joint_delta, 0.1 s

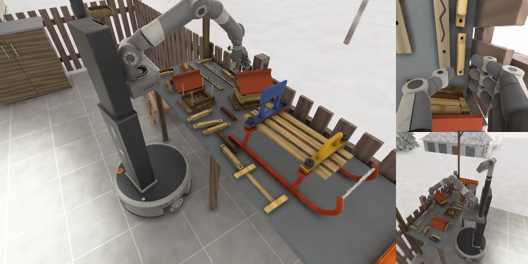R joints 33 55 30 80 -50 45 11, 756 -174 129, 25 -5 -97, 95 -20 26, 30, tips 0 -28 176, 30 26 178, 0 26 178, -30 26 178. Torso joints 791. Base. Camera -408 -986 867, 49 53 -69, 72 -69 -2

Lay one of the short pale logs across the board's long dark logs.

R492530494476499496492500t500500500i500500500m500500500r500500500
